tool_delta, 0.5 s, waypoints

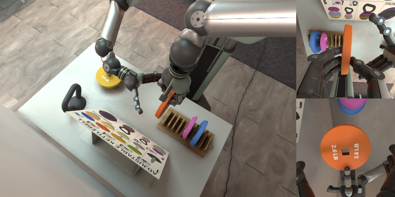R 68 630 322, 81 1 -58, 58 0 81, 126, tips 0 -96 131, 23 93 134, 0 94 134, -23 93 134. L 114 561 290, 1 100 0, -81 1 58, 12, tips 0 15 144, 23 -14 147, 0 -14 146, -23 -14 146. Base. Camera 899, 5 90 44, 100 -6 0

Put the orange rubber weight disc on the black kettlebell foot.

R498500541500500500500t500510508i500490508m500489508r500490508 L500500496500500500489t500468480i500519491m500518492r500518492 B500500500
